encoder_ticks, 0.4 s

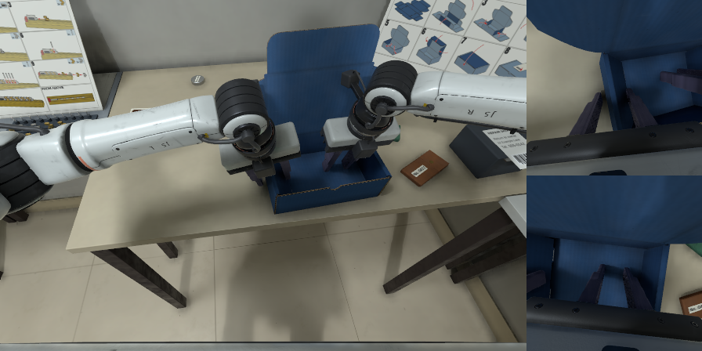R joints 85 40 -100 99 -108 69 53, 525 -174 817, 24 4 -97, 17 -99 0, 38. L joints 67 18 -79 100 -125 83 88, 476 -22 836, 28 -19 -94, 13 -96 23, 51. Torso joints 337. Base. Head 0 54. Camera 142 0 1296, 59 0 -81, 0 -100 0
3015,2504,907,3169,825,2828,2656,38,2811,2248,1152,3186,627,2995,3054,51,337,0,0,2048,2047,2662

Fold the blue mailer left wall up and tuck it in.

3008,2500,903,3163,822,2822,2655,38,2857,2149,1102,3079,653,3108,3076,50,336,0,0,2048,2047,2662
